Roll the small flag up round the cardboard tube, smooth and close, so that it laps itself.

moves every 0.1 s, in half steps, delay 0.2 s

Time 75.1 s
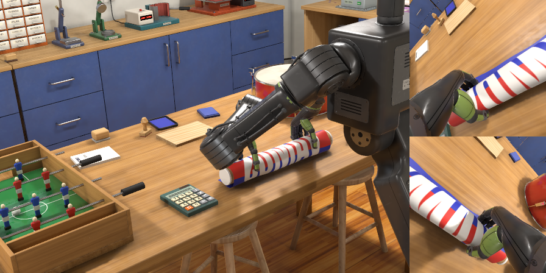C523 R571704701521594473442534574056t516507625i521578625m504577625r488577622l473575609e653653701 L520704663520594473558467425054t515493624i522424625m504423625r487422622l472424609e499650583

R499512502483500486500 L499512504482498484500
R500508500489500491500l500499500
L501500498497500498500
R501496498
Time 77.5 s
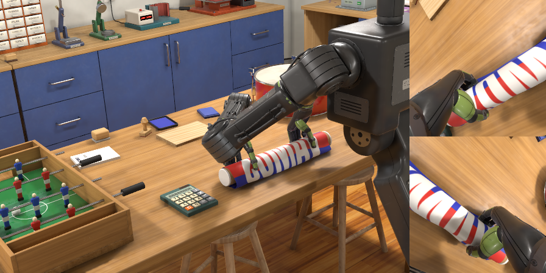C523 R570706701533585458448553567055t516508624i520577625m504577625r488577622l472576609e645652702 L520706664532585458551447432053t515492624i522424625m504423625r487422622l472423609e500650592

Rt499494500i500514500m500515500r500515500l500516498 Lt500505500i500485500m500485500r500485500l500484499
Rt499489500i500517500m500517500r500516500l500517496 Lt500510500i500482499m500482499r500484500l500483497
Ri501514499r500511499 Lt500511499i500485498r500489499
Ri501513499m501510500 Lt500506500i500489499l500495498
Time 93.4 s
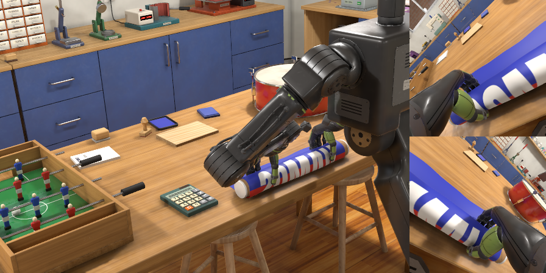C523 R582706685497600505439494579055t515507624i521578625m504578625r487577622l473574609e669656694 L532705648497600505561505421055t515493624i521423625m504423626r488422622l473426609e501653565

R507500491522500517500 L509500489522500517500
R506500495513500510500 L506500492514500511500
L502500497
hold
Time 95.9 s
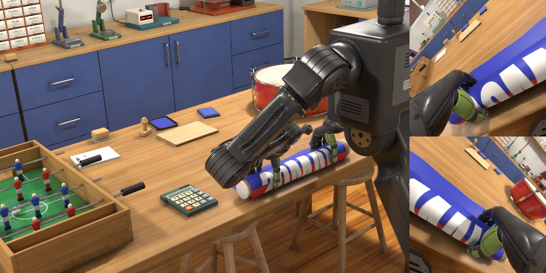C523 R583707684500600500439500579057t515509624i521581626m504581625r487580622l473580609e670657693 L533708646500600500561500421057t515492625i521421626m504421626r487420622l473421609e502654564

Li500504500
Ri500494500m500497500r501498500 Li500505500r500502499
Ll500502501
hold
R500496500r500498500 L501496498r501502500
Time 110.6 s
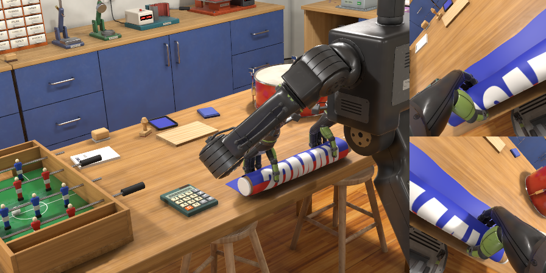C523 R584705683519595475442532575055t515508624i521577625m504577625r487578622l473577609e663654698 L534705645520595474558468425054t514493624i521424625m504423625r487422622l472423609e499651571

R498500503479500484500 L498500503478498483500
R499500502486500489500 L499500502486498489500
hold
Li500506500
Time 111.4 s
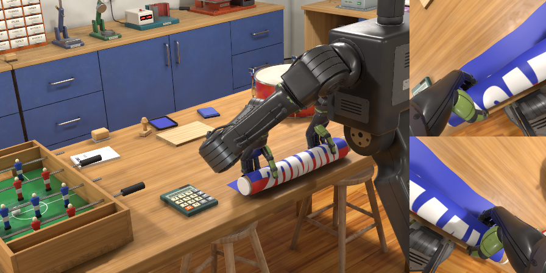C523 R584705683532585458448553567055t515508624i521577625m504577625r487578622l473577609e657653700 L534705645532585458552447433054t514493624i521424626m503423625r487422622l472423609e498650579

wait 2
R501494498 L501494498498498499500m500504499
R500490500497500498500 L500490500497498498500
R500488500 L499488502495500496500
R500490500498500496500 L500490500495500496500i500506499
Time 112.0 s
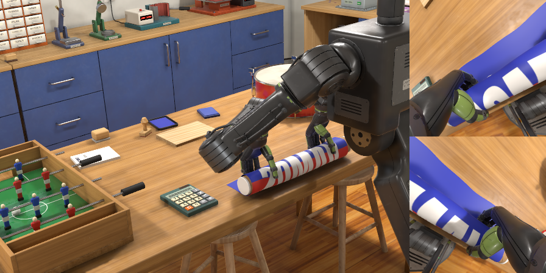C523 R583704683532585458448553567055t515508624i521577625m504577625r487578622l473577609e657653700 L534705645533584458552447433054t514493624i521425625m504424625r487422622l472423609e498650579

L501492498
hold
hold
hold
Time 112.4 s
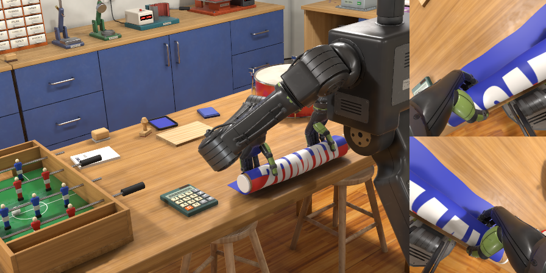C523 R583703684534583456449556566055t515508624i521577625m504578625r487578622l473578609e655653701 L534703645534583456551444434054t514493624i521424625m504423625r487422622l472423609e498650580

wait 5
R503498500 L498498499
R504498501
R506498502 L496498495
R508498503
L496498495
hold
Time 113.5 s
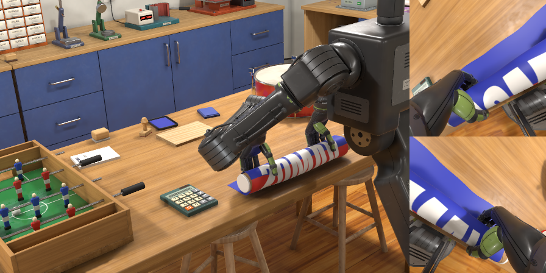C523 R584703684534583456449556566055t516508624i521577625m504578625r487578622l473578609e656653701 L534703645534583456550444434054t515493624i521424625m504424625r487422622l473423609e498650580

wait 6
R505500504 L494500495
R506502505 L494502495
R508504503 L493504492
R508504503 L493504492
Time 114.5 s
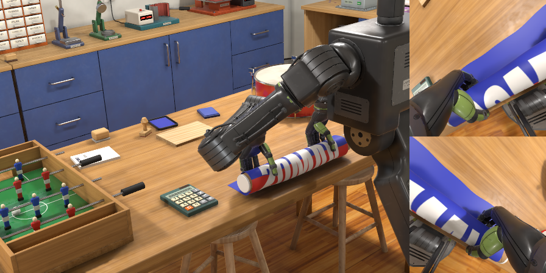C523 R584703684534583456449556566055t517508624i521577625m504577625r487578622l473578609e656652701 L533703645534583456550444434054t516493624i521424625m504424625r487422622l473423609e498650579

R508502503
hold
hold
hold
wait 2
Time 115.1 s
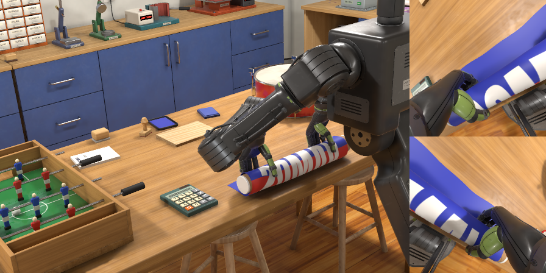C523 R584704684534583456449556566054t518508624i521577625m504577625r487578622l473578609e656653701 L533704645534583456550444434054t517493624i521424625m504423625r487422622l473423609e498650579

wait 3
R506504505 L495504496
R505508506 L495508496
R504510505t498515499 L495510496
R505510504 L495510496
R505510504 L495510496
R505510504 L495510496
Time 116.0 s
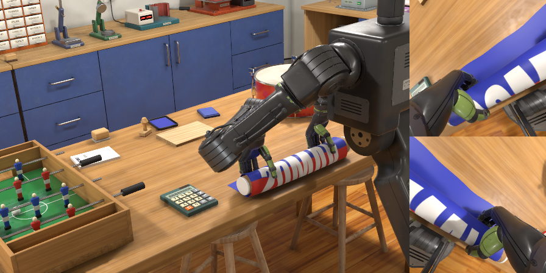C523 R584705685534583456449555566054t518508624i521577625m504577625r487578622l473578609e656653701 L533706645534583456550444434054t517492624i521424625m504423625r487422622l473423609e498650579

hold
hold
hold
hold
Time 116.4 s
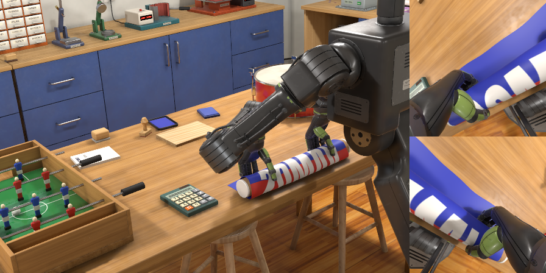C523 R584707685534583456449555566054t518508624i521577625m504577625r487578622l473578609e656653700 L533708645534583456550444434054t517493624i521424625m504423625r487422622l473423609e499651579

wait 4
L495496496t498486500i500504500m500502500r501500500l500500501
L495494496t498496501i500495501m500494501r500493500l500495501
L496492495502498504500t498506500i500484500m500484500r500485500l500486499
L499492494505498506500t498511499i499482499m500483499r500484500l500485497
R503500500500502500500 L502494494510500510500i499483499m500487499
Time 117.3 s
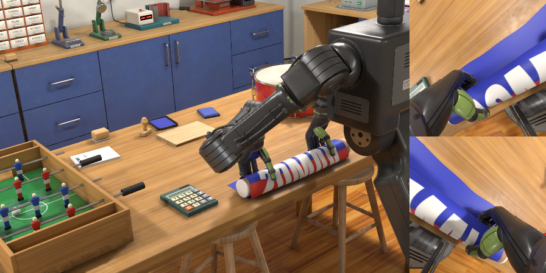C523 R584707685534583456449555566054t518508624i521577625m504577625r487578622l473577609e656653700 L532707645534583456551444434057t517492625i522421626m504419626r488418622l473419610e499651579

L503498492517500514500i499486498m500490499l500496499
L503500492524500518500t500502500i499488498
L503500492526500522500m500499500l499498500
L506498495528500522500i500499500m500502501l499498499e502500471
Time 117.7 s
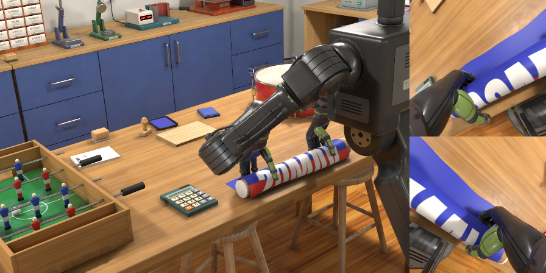C523 R584707685534583456450555566054t518508624i521577625m504577625r487577622l473577609e657653700 L532706645527590466555456429084t515502624i521403625m504403625r488404622l473405607e498650575

L506498495528500522500i501505501
L506498495528500522500
L506500492528500522500i500504501m500501500
L506500492528500522500
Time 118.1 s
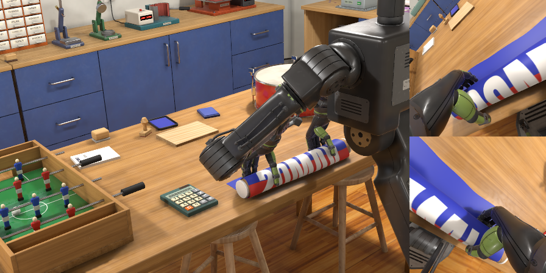C523 R584707685534583456450555566054t518508624i521577625m504577625r487577622l473577609e657653700 L532706644511598486561482423085t515503624i521402625m504404626r488404622l473406607e499651568

L504498495528500522500
L504498498528502522500
L502498497527502521500
L501496498522500517500
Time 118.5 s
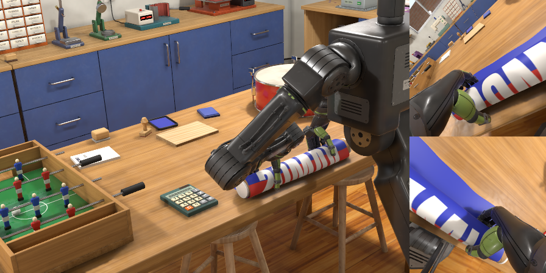C523 R584707685534583456450555566054t518508624i521577625m504577625r487577622l473577609e657653700 L532706644494600507562509422083t515503624i521404626m504404626r488404622l473406607e502653561

L502494501519500515500
L499494504514500511500
L498494503509500507500
L499496502e496498505
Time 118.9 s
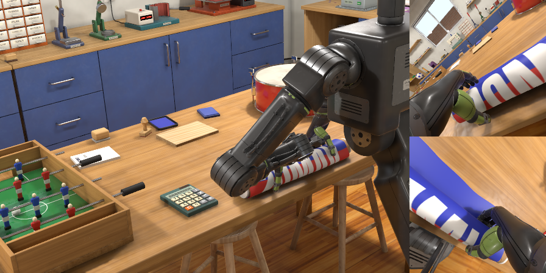C523 R584707685534583456450555566054t518508624i521577625m504577625r487577622l473577609e657653700 L532706645482596523559529425083t515503624i521404626m504404626r488404622l473406607e505655557

hold
hold
hold
hold
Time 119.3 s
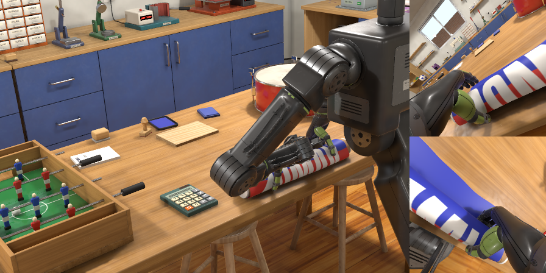C523 R584707685534583456450555566054t518508624i521577625m504577625r487577622l473577609e657653700 L531705645480595526558533426083t515503624i521404626m504404626r488404622l473406607e505655557

hold
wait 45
L500500503491500493500
L502502507479500484500
L504502508474500482500
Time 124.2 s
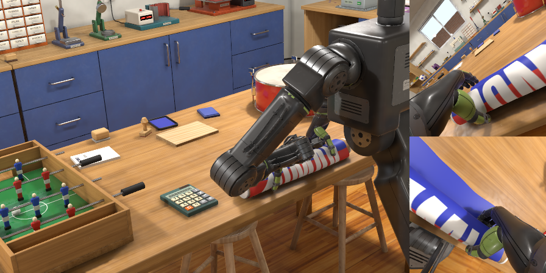C523 R584707685534583456450555566054t518508624i521577625m504577625r487577622l473577609e657653700 L531705645480595526558533426083t515503624i521404626m504404626r488404622l473406607e505655557

L502502507472500481500
L502502507473500479500
L502502507476500482500
L502500504486500489500
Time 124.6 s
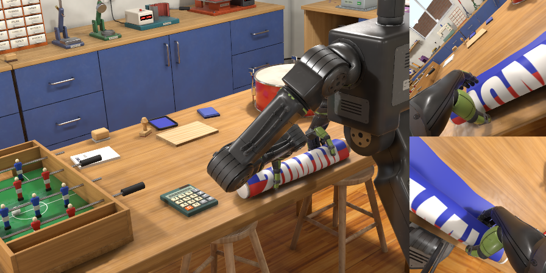C523 R584707685534583456450555566054t518508624i521577625m504577625r487577622l473577609e657653700 L532707646493599508561511422083t515503624i521404626m504404626r488404622l473406607e503655562

hold
hold
hold
L501500498495500496500t500489501i500508500m500509500r500508500l500510502
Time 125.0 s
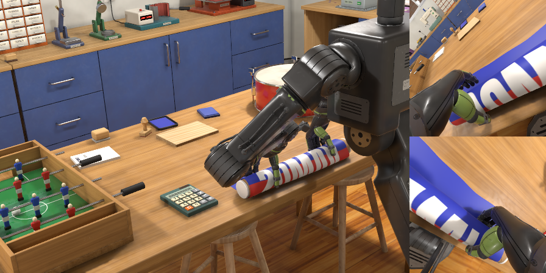C523 R584707685534583456450555566054t518508624i521577625m504577625r487577622l473577609e657653700 L533707647502600497561496421083t515503624i521404626m504404626r488404622l473406607e502654566

L501500498490500490500t500486501i500511500m500512500r500511500l500513502e490490513
L500498500487500487500t500488500i500510500m500512500r500511500l500512501
L499496502486500489500t500491500i500510500m500512500r500511500
L499496502489500491500t500491500i500511500m500505500r500511500l499501499
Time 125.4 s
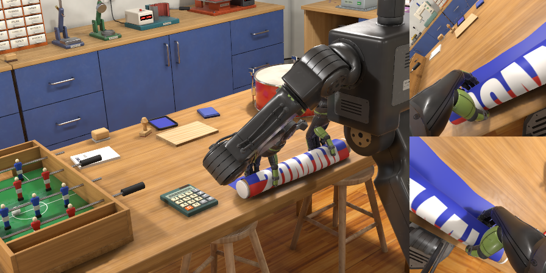C523 R584707685534583456450555566054t518508624i521577625m504577625r487577622l473577609e657653700 L533707647507599492561489421063t515492625i521413626m504414626r488413622l473418611e501653567

L500498500492500494500t500502500i500504500m500506500r500505500l499503500
Lm500501499r500507499l500505500
Lt500495499i500503499m500502499r500501499
Lt500489499i500505499m500502499r500502499
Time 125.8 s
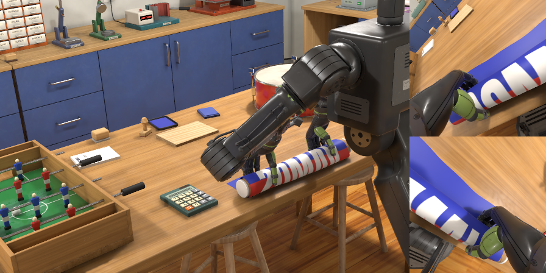C523 R584707685534583456450555566054t517508624i521577625m504577625r487577622l473577609e657653700 L533707647512598484560480422057t516493625i521422626m504422626r488421622l473421609e500652570

Lt500486499i500506499m500503499
Lt500486500m500504500r500501500l500503500
Lt500486500i500506500l499500500
hold
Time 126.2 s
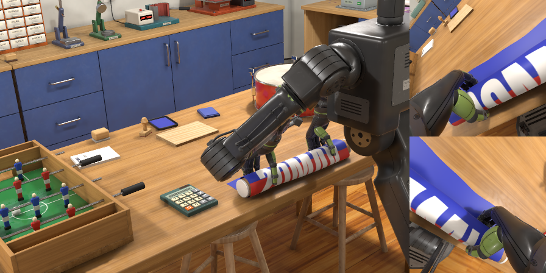C523 R584707685534583456450555566054t517508624i521577625m504577625r487578622l473577609e657653700 L533707647512598484559480422055t516493624i521423625m504422625r488422621l473423609e500652570

hold
R501498498l500499500 L501498498500500500500t500486499i500507499m500503499r500502500l500502500
Rt500511499i500495500m500496500r500498499 Lt500489499i500507499m500506500r500501500
Rl500498500 Lr500501500
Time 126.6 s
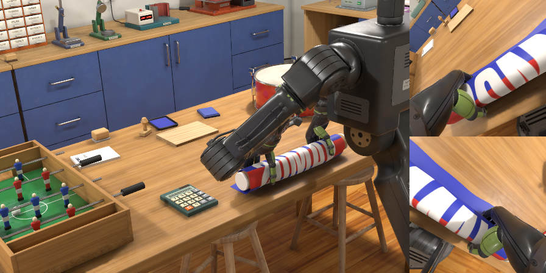C523 R584707685534583456450555566044t516515624i521573625m504575624r487576622l472580609e657653700 L532707647512598484559480422044t515485625i521427625m504426625r488422621l472420609e499652570

Rt500511499i500494499 Lt500490499r500501500
Rt500512499m500497500 Lt500489499i500508499m500504499r500501500
Ri500494499 Lr500501500
Rt500511499i500495500m500498500r501500500l500498501 Lt500491499i500507499m500502499
R501494498t499502500i500504501m500506500r500506501l500503501 Lt500494499i500505499
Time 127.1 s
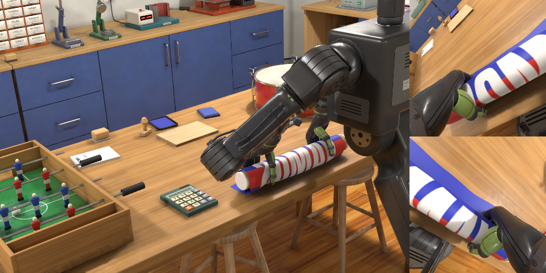C523 R584707685534583456449556566043t516515624i521572625m504573625r487576621l472580609e657653700 L532707647512598484559480422040t515484624i521428625m504430625r488424621l472420609e499652570

R501490498502500501500t499490501i500516501m500516501r500515501l500510500 Lt500495500i500504500m500501500
R501490498503500502500t499484500i500520500m500518500r500517500l501512498 Lt500497500
R500494497508498506500t500485500i500517499m500515500r500512499 Lt500497500i500503500
R498498493514498511500i500514498m500509499l500505498 Lt500497500
R497500490521500516500i500511498m500504499r500502500
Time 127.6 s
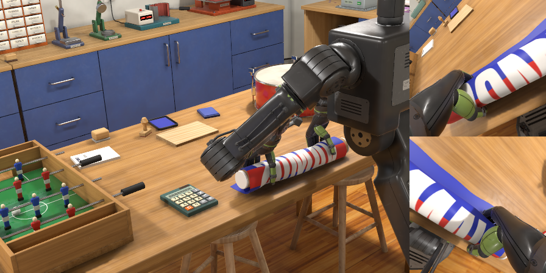C523 R584706685533584457449554567064t515507625i521585626m504587626r487589622l472591609e657653700 L533707647512598484559480422041t515485624i521428626m504431625r488424621l473421609e499652570

R499500492525502520500m501502500 Lt500498500
R502500494528500522500i500503500 Ll500501500
R504500495530500523500t500501500i500496501
R505500494528500522500i500495501m500499500
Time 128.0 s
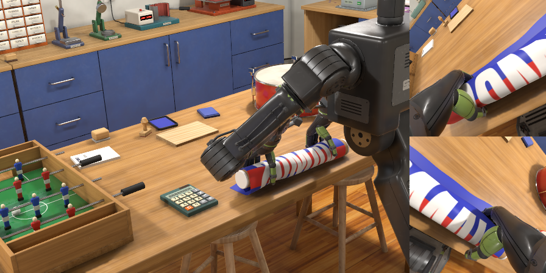C523 R583706685523593470443538573084t515499625i521599624m504595625r487595622l473596607e661654699 L532707647512598484559480422041t515486624i521428626m504431625r488424621l473421609e499652570

R505500494528500522500i500496501 Ll500501500
R504500495524500518500i500498500 Li500502500
R504500495513500510500
hold
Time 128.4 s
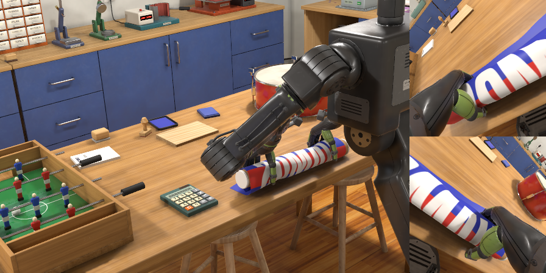C523 R583707685507599492439510579081t515500625i521596625m504594625r487595622l473596607e667656695 L533707647512598484559480422041t515486624i521428626m504431625r488424621l473422609e499652570

Lm500499500l500501500
hold
R500498500498500499500t500509500i500490500m500491500r500491500l500492503 Lt500498500
R500498500491500495500t500511500i500487500m500488500r500488500l500489503
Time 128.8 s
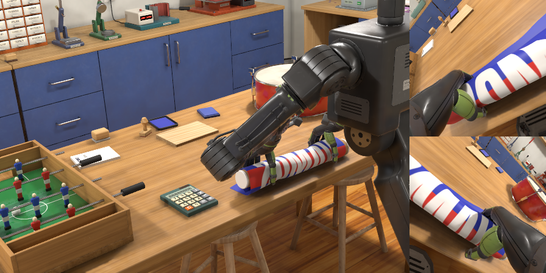C523 R583707684502600497439503579080t515500625i521594625m504594625r487595622l473596607e669657693 L532707647512598484559480422042t515486624i521428626m504430625r488424621l473422609e499652570

R500498500486500492500t500511500i500487500m500488500r500488500l500489502
R500500500486500489500t500510500i500488500m500488500r500488500l500489500
R498498499487500490500t500509500i500495500m500495500r500495500
R498498499491500493500t500498500i500495500m500495500r500495500l500497500e486494512
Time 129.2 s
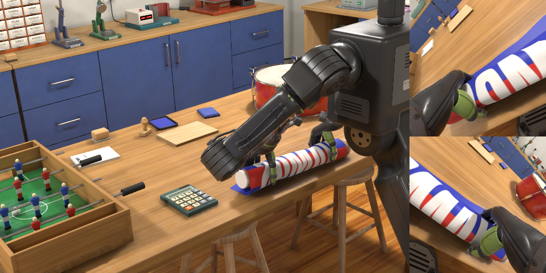C523 R583707685507599490439512578056t515511625i521582625m504581625r487582622l473583610e668656694 L533707647512598484559480422042t514487624i521429626m504430625r488424621l473422609e499652570

R500498500494500495500t500500499i500499500m500499500r500494500l500497500
Rt500505499i500497499m500498499
R501496498498500499500t500512499i500495499m500497499r500495500l500497500
Rt500515499i500494499m500496499r500495499l500497500
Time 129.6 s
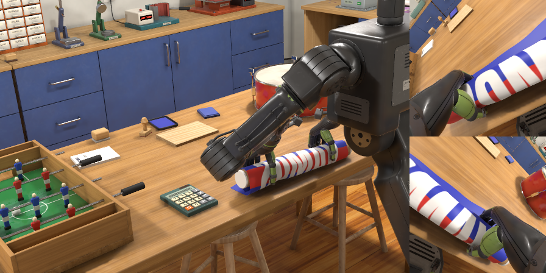C523 R583707684512598484440520577055t515508624i521578625m504577626r487577622l473577610e665655697 L533707647512598484559480422042t514487624i521429626m504430625r488424621l473421609e499652570

Ri500494500r501497499
hold
Rr500498499
hold
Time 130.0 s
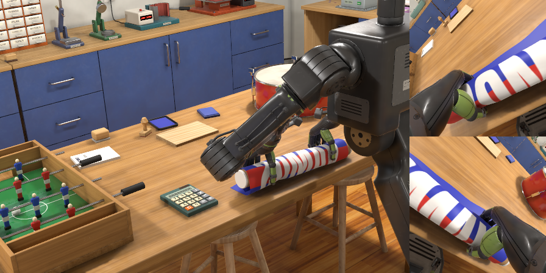C523 R583707684512598483440521577054t515508624i521577625m504577625r487577622l472576609e665655697 L532707647512598484559480422042t514487624i521429626m504430625r488424621l473421609e499652570

R500492500i500494499r500498500
R499484502497502498500m500496499 L501496498
R498480503495502496500l500497500 L501494498
R496478505494500495500 L501492498
R498480506489500491500l500500499 L504494498
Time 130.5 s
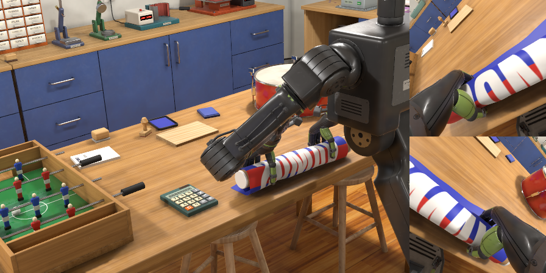C523 R582705685513597482441522577054t515508624i521577625m504577625r487577622l472576609e665655697 L532707647512598484559480422042t514487624i521429626m504430625r488424621l473421609e499652570

R494480508486500489500 L504494498
R496486505487500490500l500499500
R499492502l500497501
Rl500497501
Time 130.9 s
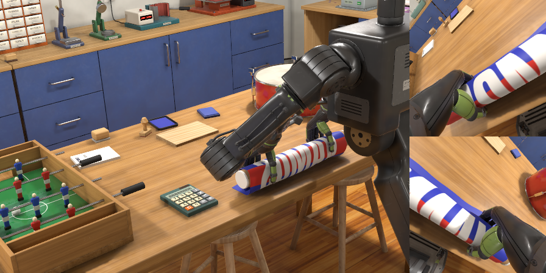C523 R582701686520595474442532575054t514508624i521577625m504576625r487577622l473577609e661653700 L533706647512598484559480422041t515486624i521429626m504430625r488424621l473421609e499652570

Rl500499500
L501498498
hold
R501498498500502500500
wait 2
R500498500501500498500 L501500498
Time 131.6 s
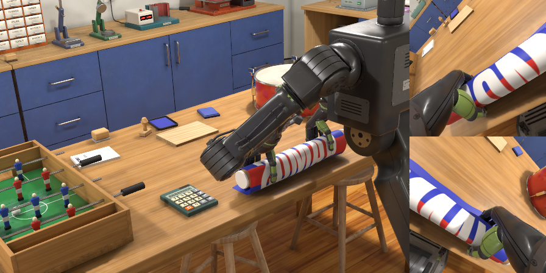C523 R582701686520594473443534574053t514508624i521577625m504576625r487577622l473577609e660653700 L533706647512598484559480422041t515486624i521429626m504430625r488424621l473421609e499652570

R500498500502500497500 L501506498
R501498498504500495500 L501510498
R501498498505502494500 L501510498
R500498500505502494500 L501508498
R500498500504500495500 L501508498
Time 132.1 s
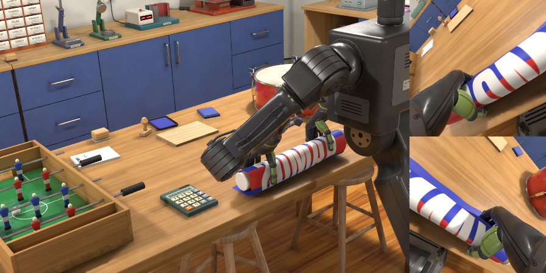C523 R582701686523594474443534575053t514508624i521577625m504576625r487577622l473577609e659653700 L533707647512598484559480422041t515486624i521430626m504430625r488424621l473421609e500652570

R501498498 L501506498
Lm500501500
hold
hold
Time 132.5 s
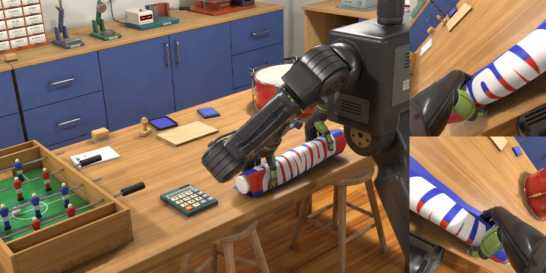C523 R581701686526594477444534576053t514508624i521576625m504576625r487577622l473578609e657654700 L533709647512598484559480422041t515486625i521430626m504430625r488424621l473421609e500653569

Li500501500
Li500499500m500499500r500499500l500501501
L500496500t500503501i500492501m500491501r500493501l500496501
Lt500510500i500482500m500483500r500486500l500489500
L501494498t500513500i500479500m500480500r500485500l500488498
L501494498m500485499r500490499
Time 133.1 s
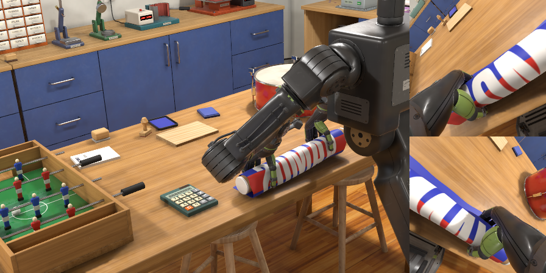C523 R582701686526594477444534576053t515508624i521577625m504576625r487577622l473578609e657654700 L533709647512598484559480422048t515488625i521425626m504425626r488419622l473418610e500653569

L500494500i500493499l500496498
L500494500r500498500l499495498
L500492503
L499492502
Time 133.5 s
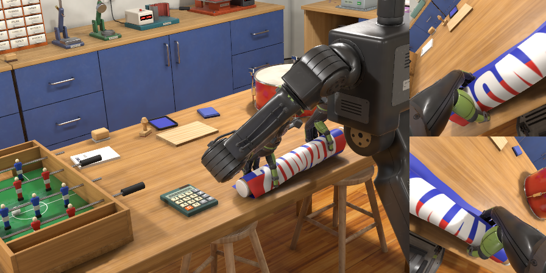C523 R582701686526594477444534576053t515508624i521577625m504576625r487577622l473578609e656654700 L533709647512598484559480422078t515499625i521407626m504407625r488407621l474410609e500652569

L497490500497498498500
L497488500494498498500
L498486503492500497500
L496486502494500495500
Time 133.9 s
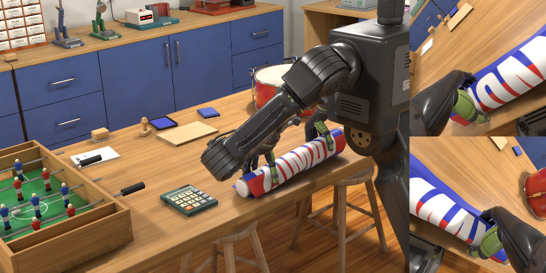C523 R582701686526594477444534576053t515508624i521577625m504576625r487577622l473577609e656654700 L532707647513598483560478423078t515500625i521406625m504406625r488406622l473408608e500652570

L496488502495500496500
L497492500497500498500
hold
hold
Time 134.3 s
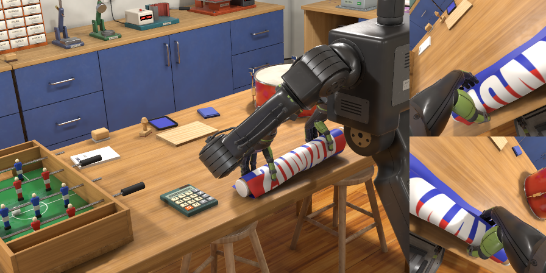C523 R582701686526594477444534576053t515508624i521577625m504576625r487577622l473577609e656654700 L531704648516596479559473424078t515500625i521406625m504406625r488406622l473408608e499651572

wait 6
L502500501492500494500t500491499i500511500m500511500r500510500l499512501
L500502503484500488500t500490499i500513500m500512500r500512500l499513501
L499500504483500486500t500490500i500512500m500512500r500512500l500511500
L500498503485500486500t500488500i500506500m500511500r500511500
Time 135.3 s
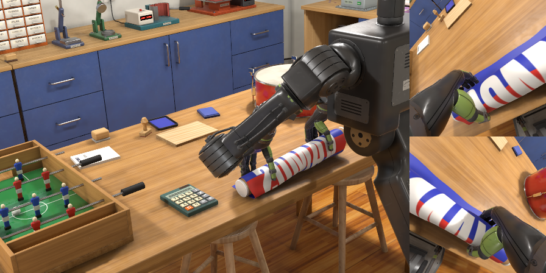C523 R582701686526594477444534576053t515509624i521577625m504576625r487577622l473577609e656654700 L531705648518595476558470425073t515497625i521409625m504409625r488409622l473411609e498651573

L502498501487500487500i500505500m500505500r500505500l500502500
L500498500491500493500t500501500i500505500m500500499r500500499
L500498500495500496500t501497500i500501500m500501500r500501499l500502500
Lt501492500i500503500m500503500
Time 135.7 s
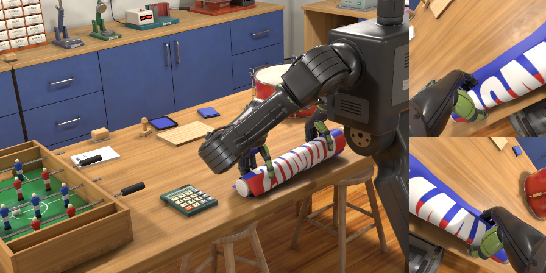C523 R582701686526594477444534576053t515509624i521577625m504576625r487577622l473578609e656654700 L531705648528589465555455429056t514492625i521421625m504420626r487419622l473422609e498650577

Lt501486499i500505499m500504499
Li499506499m500504499
Ll500501500
Lt501487499i500507499m500505499l500502500
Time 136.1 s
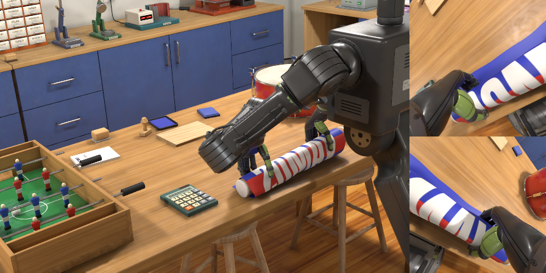C523 R582701686526594477444534576053t515509624i521577625m504576625r487577622l473578609e656654700 L531705648529588463554453430056t515492625i521422625m504420625r487419621l473423609e498650578

hold
L501496498t501486499
R501498498499500502500 L501490498l500501500
R501496498496500505500 L501484498
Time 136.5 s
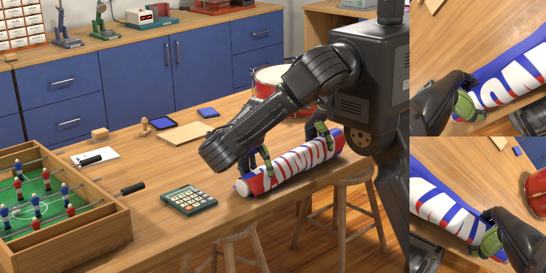C523 R582701686526594477444534576052t515509624i521577625m504576625r487577622l473578609e656654700 L531705648529588463553453430055t515492624i521422625m504421625r487419621l472424609e498650578

R503496500496502505500 L503480500
R503498500496502505500 L503480500
R500498500498500506500t501514499 L503480500
R500498500498500506500 L501482498r500501500
